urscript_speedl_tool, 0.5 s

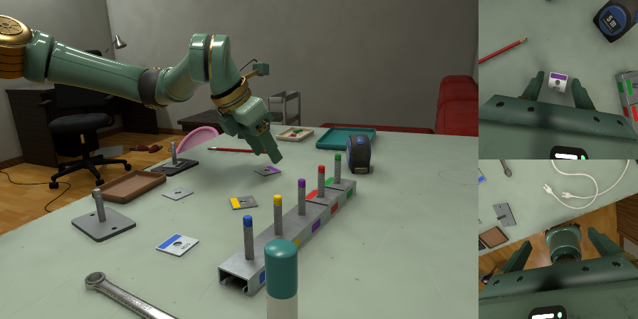R -379 32 332, 0 100 0, -62 0 -79, 110. L 41 201 660, 43 87 24, 47 1 -88, 54. Camera 241, -2 31 95, 100 6 0

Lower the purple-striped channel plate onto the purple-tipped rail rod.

speedl(in_tool([0.000, 0.000, 0.000, 0.00, 0.00, 0.00]), a=5) # right
rq_move(0) # right
speedl(in_tool([-0.020, 0.005, 0.038, 0.00, 0.00, 0.00]), a=5) # left
rq_move(130) # left
